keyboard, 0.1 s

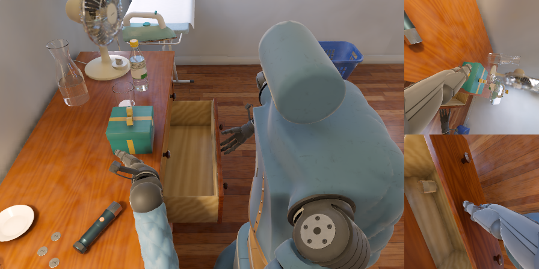R 98 988 1004, -89 8 -45, -7 95 31, 16, tips 71 88 86, 30 116 116, 6 124 124, -19 117 118. L -161 571 590, 17 -23 96, 56 -78 -29, 28, tips 58 -103 74, 33 -143 96, 6 -153 101, -22 -146 95. Camera 1184, 0 69 73, 100 0 0

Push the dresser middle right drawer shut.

R> a17 L> x1
